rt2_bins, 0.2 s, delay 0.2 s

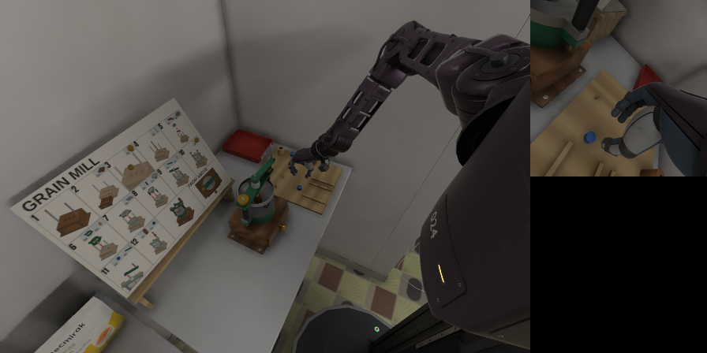R 342 -417 89, -1 0 -100, 98 -21 -1, 30, tips 12 18 105, 20 61 105, 5 60 105, -8 34 55, -18 33 50. Base. Camera 262 182 742, 22 -63 -74, -96 -29 -4

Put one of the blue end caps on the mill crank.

0 128 128 122 128 128 128 160 128 128 128 128 128 128 128 128 128 128 128 128 128 128 128 128 128 128
